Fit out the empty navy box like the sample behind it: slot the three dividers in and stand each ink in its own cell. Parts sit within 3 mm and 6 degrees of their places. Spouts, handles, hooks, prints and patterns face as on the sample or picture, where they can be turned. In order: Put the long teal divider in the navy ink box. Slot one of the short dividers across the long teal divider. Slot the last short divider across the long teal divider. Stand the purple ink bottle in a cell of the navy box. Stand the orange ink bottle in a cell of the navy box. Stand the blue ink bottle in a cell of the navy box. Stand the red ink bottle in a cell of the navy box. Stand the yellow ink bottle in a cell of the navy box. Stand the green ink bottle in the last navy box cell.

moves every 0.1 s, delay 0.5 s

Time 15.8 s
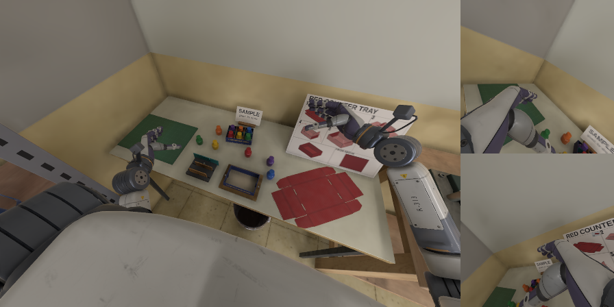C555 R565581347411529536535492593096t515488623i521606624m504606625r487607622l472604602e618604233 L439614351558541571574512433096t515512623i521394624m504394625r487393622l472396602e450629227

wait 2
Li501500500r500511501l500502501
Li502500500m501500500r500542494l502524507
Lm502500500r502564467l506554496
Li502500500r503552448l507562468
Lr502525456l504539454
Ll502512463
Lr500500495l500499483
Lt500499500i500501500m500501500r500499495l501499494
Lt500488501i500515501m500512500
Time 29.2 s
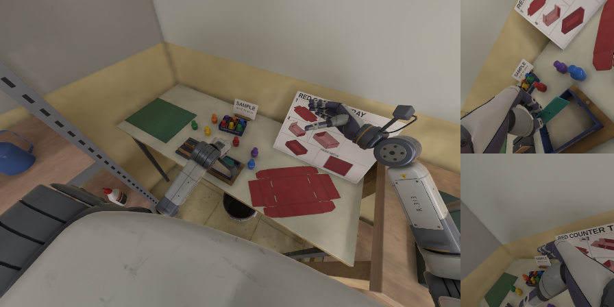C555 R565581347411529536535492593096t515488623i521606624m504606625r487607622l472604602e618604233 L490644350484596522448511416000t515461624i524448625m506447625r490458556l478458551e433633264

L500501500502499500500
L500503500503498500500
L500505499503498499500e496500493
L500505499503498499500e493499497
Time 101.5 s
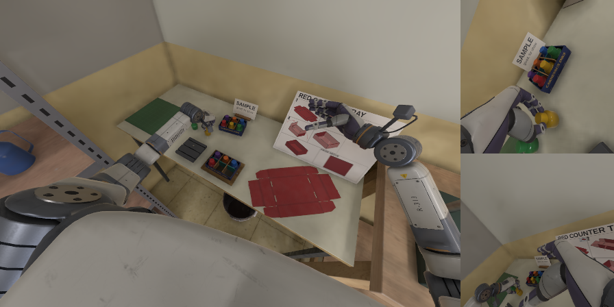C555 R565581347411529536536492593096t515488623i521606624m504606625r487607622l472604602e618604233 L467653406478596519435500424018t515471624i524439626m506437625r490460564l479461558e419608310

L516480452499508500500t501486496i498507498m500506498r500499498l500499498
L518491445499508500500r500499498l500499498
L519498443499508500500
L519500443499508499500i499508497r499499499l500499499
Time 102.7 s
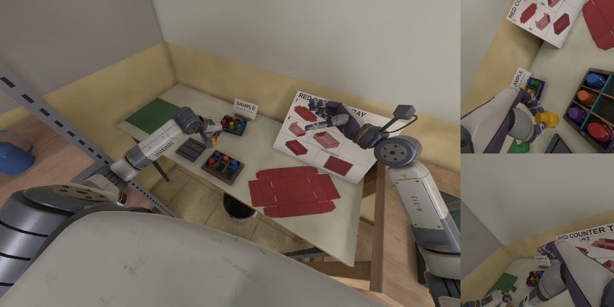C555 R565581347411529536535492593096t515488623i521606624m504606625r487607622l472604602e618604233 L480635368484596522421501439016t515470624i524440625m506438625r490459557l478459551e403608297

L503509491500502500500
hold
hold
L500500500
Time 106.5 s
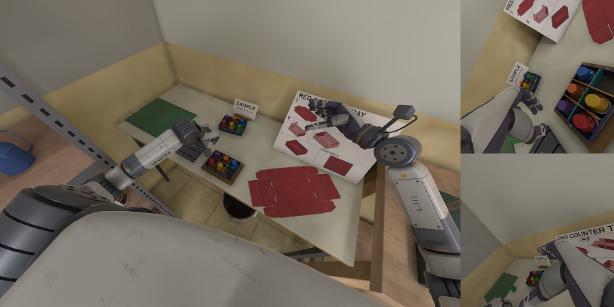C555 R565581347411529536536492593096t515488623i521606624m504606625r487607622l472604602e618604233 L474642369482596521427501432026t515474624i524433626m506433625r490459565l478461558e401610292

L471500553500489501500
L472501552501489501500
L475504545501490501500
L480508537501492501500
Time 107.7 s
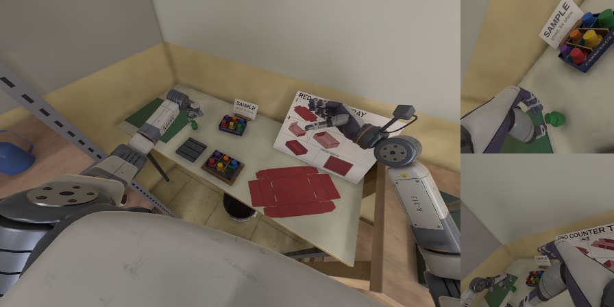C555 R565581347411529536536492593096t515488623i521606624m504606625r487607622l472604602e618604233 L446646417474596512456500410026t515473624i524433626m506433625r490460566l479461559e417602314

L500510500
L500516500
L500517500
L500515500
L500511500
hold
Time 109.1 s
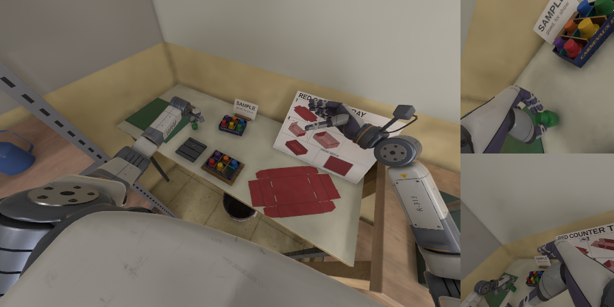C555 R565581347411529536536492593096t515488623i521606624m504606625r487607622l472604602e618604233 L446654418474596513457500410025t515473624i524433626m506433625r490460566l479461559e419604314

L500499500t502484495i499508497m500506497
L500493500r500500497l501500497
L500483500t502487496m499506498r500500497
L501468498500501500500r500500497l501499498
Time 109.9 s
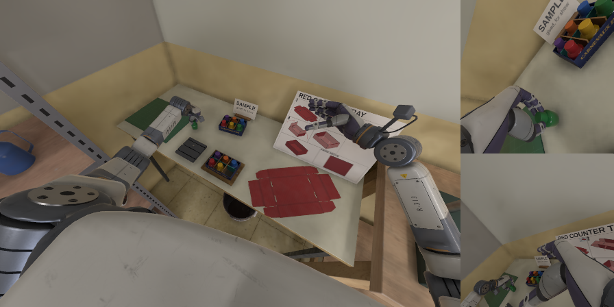C555 R565581347411529536536492593096t515488623i521606624m504606625r487607622l472604602e618604233 L446652418473596513457500410016t515469624i525438626m507437625r490460563l479460557e419604314

L531494452500510500500i498509497l500499498
L531499451500510499500
L531500451499509499500
L531500451499509499500r499499499l500499499
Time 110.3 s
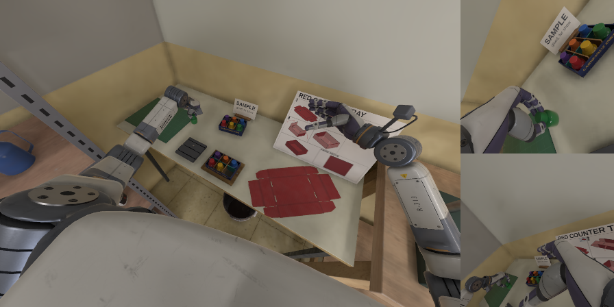C555 R565581347411529536535492593096t515488623i521606624m504606625r487607622l472604602e618604233 L449638413475596514452501412016t515469624i524438626m506438625r490460559l479460554e415602313

L532501450499510500500
L532501450499510500500
L532500450499510500500r500498499
L531500450500510499500
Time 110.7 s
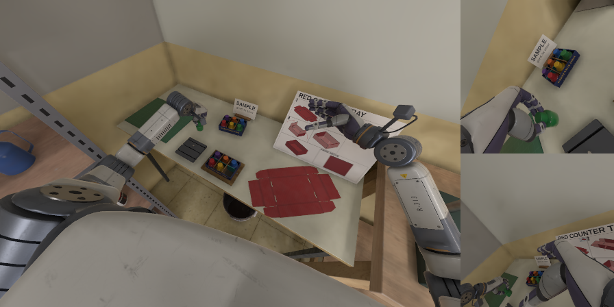C555 R565581347411529536535492593096t515488623i521606624m504606625r487607622l472604602e618604233 L461635396477596518441501419016t515469624i524438626m506438625r490459557l479459552e408605306

L531500450500510499500
L531500450499510499500
L532500452499509500500
L531500453499509500500
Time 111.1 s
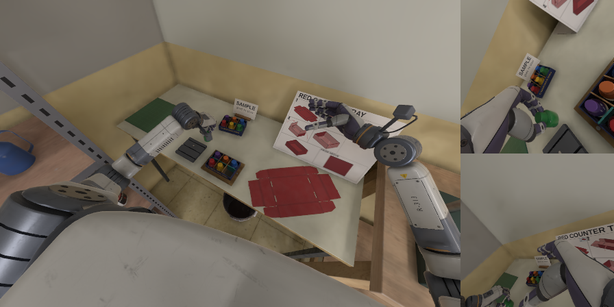C555 R565581347411529536535492593096t515488623i521606624m504606625r487607622l472604602e618604233 L473636377479596520431500427016t515469624i524438626m506438625r490458556l478458551e405608299

L530501454500509500500
L525503459500508499500
L520506467500507499500
L513509479499505500500
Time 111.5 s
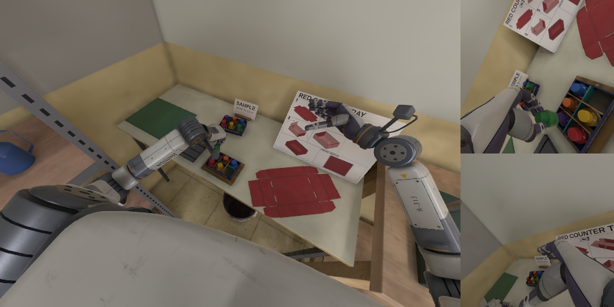C555 R565581347411529536535492593096t515488623i521606624m504606625r487607622l472604602e618604233 L485636358483596522423501437016t515469624i524438626m506438625r490457556l478458551e405611294

L508510489499503500500
L504507496
Lt501485496
hold
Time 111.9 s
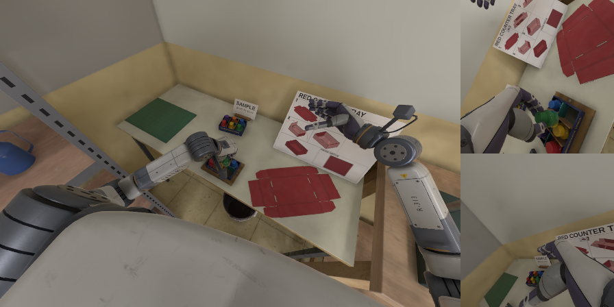C555 R565581347411529536535492593096t515488623i521606624m504606625r487607622l472604602e618604233 L495636342486596524416501446016t515469624i524438626m506438625r490457556l478458551e408616291

hold
hold
L499506500500501500500
L499513499
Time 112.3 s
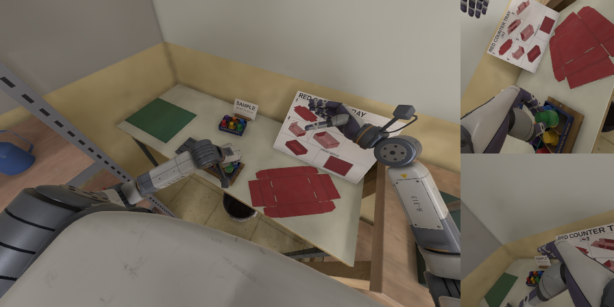C555 R565581347411529536535492593096t515488623i521606624m504606625r487607622l472604602e618604233 L499639337487596524414501449016t515469624i524438626m506438625r490457556l478458551e410618288

L498519499
L499521499
L500521500501500500500
L500520500
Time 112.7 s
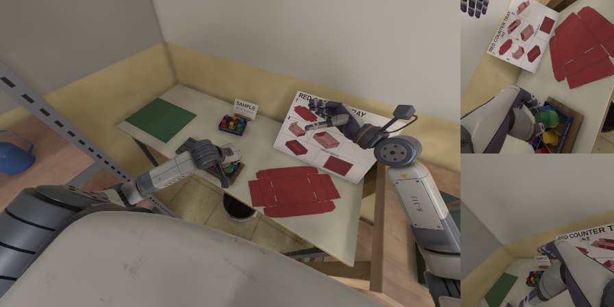C555 R565581347411529536536492593096t515488623i521606624m504606625r487607622l472604602e618604233 L499639337487596524414501449016t514470625i524438626m506438625r490457556l478458551e410618288

L500516500
L500511500
L501506500
L500502500
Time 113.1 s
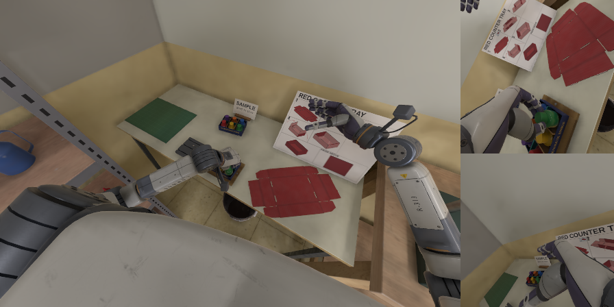C555 R565581347411529536535492593096t515488623i521606624m504606625r487607622l472604602e618604233 L498647337487596524414501449016t514470625i524438626m506438625r490457556l478458551e408618286

hold
hold
L500501500t501492498i500504499m500503499
Lt500499500i500501500m500501500
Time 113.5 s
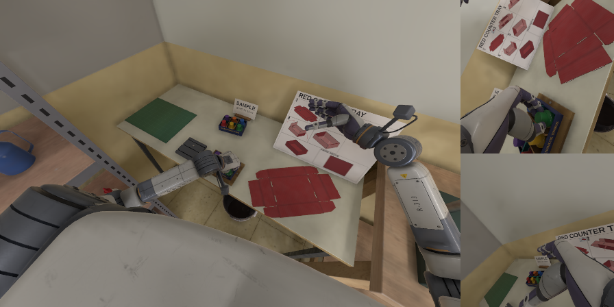C555 R565581347411529536536492593096t515488623i521606624m504606625r487607622l472604602e618604233 L498652337487596524414501449016t514470625i524438626m506438625r490457556l478458551e408619283

Lt500502500i500498500m500498500
Lt500504500i499496500m500496500
L500500500t500504500i499496500m500496500
L500498500i500497500m500497500
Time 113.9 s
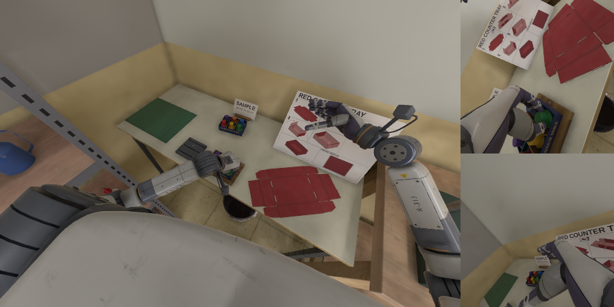C555 R565581347411529536536492593096t515488623i521606624m504606625r487607622l472604602e618604233 L498653337487596525414501449017t514470625i524438626m506438625r490457556l478458551e408619283

L500491500t501501500i500498500m500499500r500501502l500501501
L500482500r500502506l501502505
L500467500r500502504l500502504
L500455499t500499500r500501507l501502504
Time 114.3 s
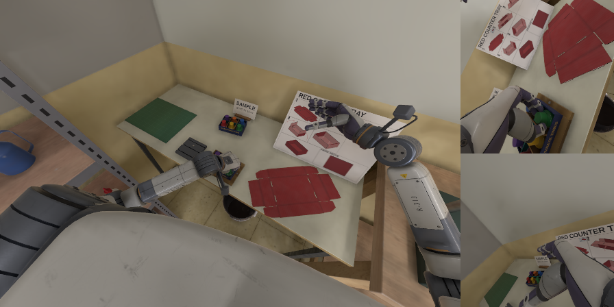C555 R565581347411529536536492593096t515488623i521606624m504606625r487607622l472604602e618604233 L498653337487596524414501449022t514473625i523435626m506435625r490457556l478458551e408619283

L500447497r500501505l500501504
L500448492r500501505
L500459484r500500502l500500503
L500474477r500500501
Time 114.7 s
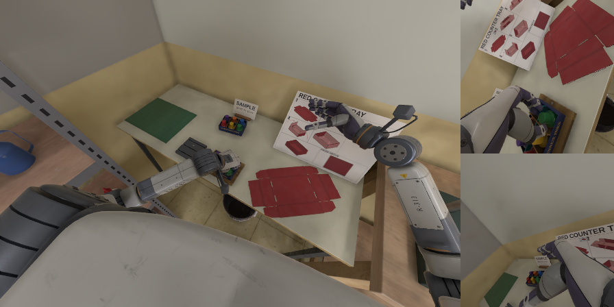C555 R565581347411529536535492593096t515488623i521606624m504606625r487607622l472604602e618604233 L498648337487596525414501449026t515474625i523433626m506433625r490458559l478460554e408619284

L499489477
L499496483
L500500491
hold
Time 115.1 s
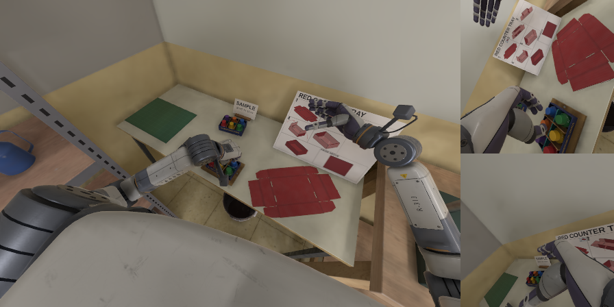C555 R565581347411529536536492593096t515488623i521606624m504606625r487607622l472604602e618604233 L498628334487596525414502449025t515473625i523433626m506433625r490460565l478461559e411616292

hold
L500500500
hold
hold
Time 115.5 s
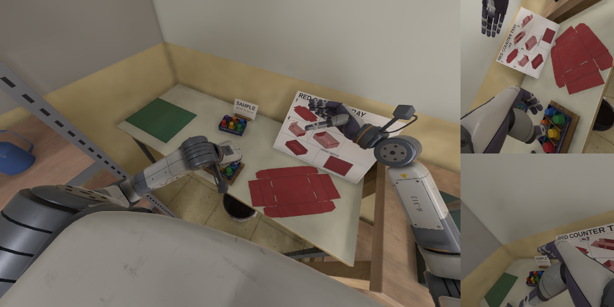C555 R565581347411529536535492593096t515488623i521606624m504606625r487607622l472604602e618604234 L498625328487596525414501449025t515473625i523433626m506433625r490460566l478461559e412617292

hold
hold
hold
hold
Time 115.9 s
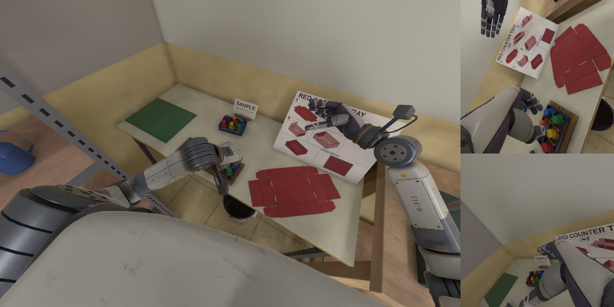C555 R565581347411529536535492593096t515488623i521606624m504606625r487607622l472604602e618604233 L498625327487596524414501449025t515473625i523433626m506433625r490460566l478461559e412617291

hold
hold
hold
hold
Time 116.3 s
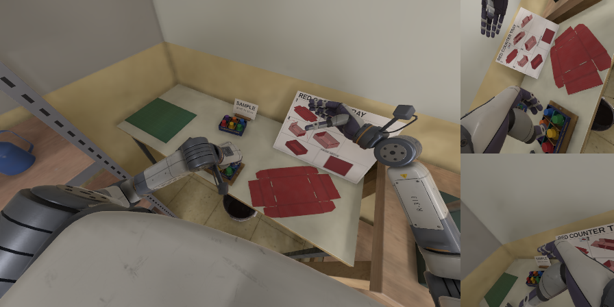C555 R565581347411529536536492593096t515488623i521606624m504606625r487607622l472604602e618604233 L498625327487596524414501449025t515473625i523433626m506433625r490460566l478461559e412617291

done
